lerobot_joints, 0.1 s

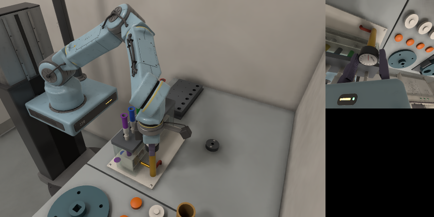R joints -15 55 -63 80 23 89 70, 623 -171 972, 0 0 -100, 54 -84 0, 48. Torso joints 492. Camera 857 -538 1464, -38 69 -62, 88 48 0
{"j1.pos": -15.3, "j2.pos": 54.6, "j3.pos": -63.4, "j4.pos": 80.3, "j5.pos": 23.0, "j6.pos": 89.1, "j7.pos": 70.4, "grip.pos": 67, "t1.pos": 491.9}

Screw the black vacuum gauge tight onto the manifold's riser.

{"j1.pos": -12.9, "j2.pos": 51.4, "j3.pos": -55.3, "j4.pos": 79.0, "j5.pos": 18.1, "j6.pos": 84.9, "j7.pos": 50.9, "grip.pos": 67, "t1.pos": 492.0}
